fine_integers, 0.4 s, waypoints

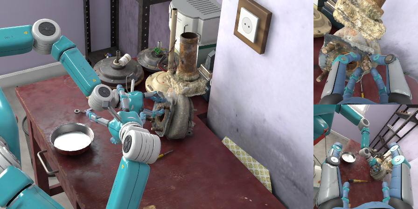R 372 -268 377, 16 94 -29, 96 -23 -19, 126, tips 0 -73 123, 72 0 123, 0 72 123, -72 0 123. L 653 -24 144, 93 -23 -30, 27 -16 95, 35, tips 0 25 123, 25 0 123, 0 -24 123, -25 0 123. Camera -99 -1242 1227, 41 68 -60, 87 -49 5
37195,-26838,37672,-16573,-11296,-10378,12610,0,-7254,12323,7236,0,12329,0,7235,12329,-7236,0,12329,65333,-2372,14445,16229,11619,9487,3544,0,2452,12303,2496,0,12307,0,-2433,12313,-2460,0,12289

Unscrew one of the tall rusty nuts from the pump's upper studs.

37193,-26854,37684,-16569,-11304,-10389,12610,0,-7253,12323,7235,0,12329,0,7235,12329,-7235,0,12329,65249,-2559,14359,21779,3867,14756,2867,0,1952,12303,1996,0,12307,0,-1933,12313,-2061,0,12289
